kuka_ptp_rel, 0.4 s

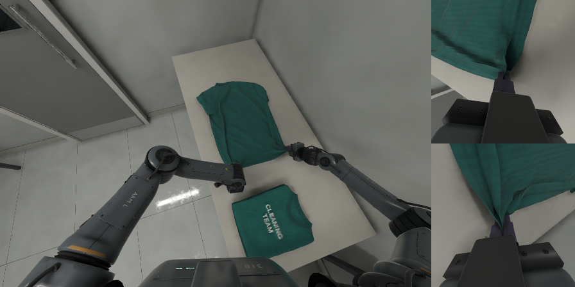R joints 22 63 -57 82 -22 -16 -22, 494 -456 32, 51 5 -86, 83 24 50, 7. L joints 61 -9 -120 77 -55 -54 98, 382 -95 31, 52 -3 -85, -83 -24 -50, 3. Torso joints 557. Base. Camera 216 -2 864, 36 -1 -93, -3 -100 0

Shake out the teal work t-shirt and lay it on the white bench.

R: PTP_REL {A1 -0.31, A2 0.18, A3 -0.03, A4 -0.77, A5 0.50, A6 0.94, A7 -0.38}
R: GRIP(32.2)
L: PTP_REL {A1 -0.21, A2 0.38, A3 0.06, A4 0.94, A5 -0.53, A6 -0.81, A7 0.61}
L: GRIP(21.6)
